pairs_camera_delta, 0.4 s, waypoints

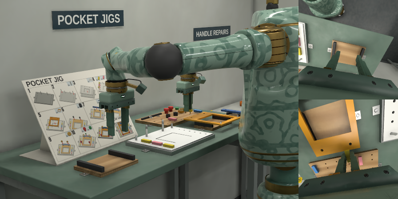R 167 38 1963, 2 98 19, -63 16 -76, 13. L -95 93 1399, 2 98 19, -63 16 -76, 50. Base. Camera 479, -2 -98 -19

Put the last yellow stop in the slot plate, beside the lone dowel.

R: position x=-28 y=+24 z=-121 rotation rx=-0.3 ry=+0.0 rz=+0.0 grip=-4 | L: position x=+0 y=+0 z=+0 | base forward=+0 left=+0 turn_left=+0.0
